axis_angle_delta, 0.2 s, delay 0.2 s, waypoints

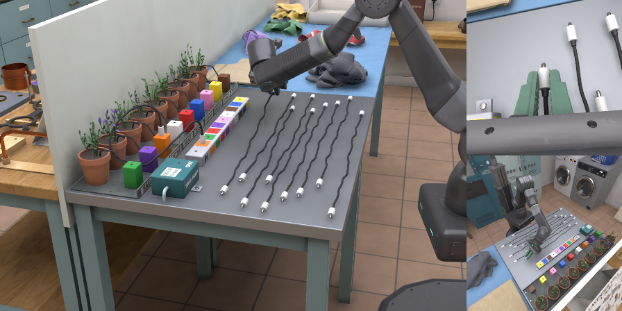R 577 -383 51, -13 -70 -70, -96 26 -8, 12. Base. Camera 535 1300 640, 9 -90 -43, -100 -9 -3

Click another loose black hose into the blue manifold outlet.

position: 0.2 1.1 0.8; rotation: 0.48 -0.65 -0.59 9.3; gripper: 0.0
base: 0.0 0.0 0.0
